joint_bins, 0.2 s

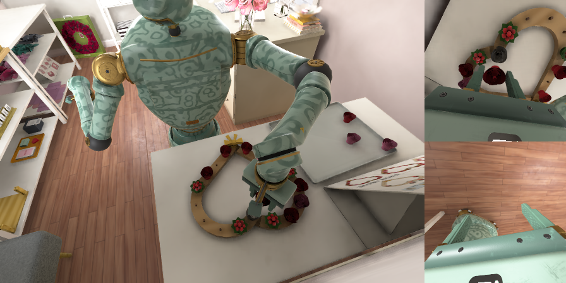R joints 38 27 141 126 89 139 30, -88 -485 698, -18 -6 -98, -93 -32 19, 110. L joints 115 22 -94 70 134 -113 30, 638 144 883, -1 1 -100, -81 -58 0, 46. Torso joints 166. Base. Camera 833 1 1398, -63 8 -77, 20 98 -6

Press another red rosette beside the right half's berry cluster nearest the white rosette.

128 128 128 128 128 128 128 255 125 95 132 94 127 125 117 80 128 128 128 128
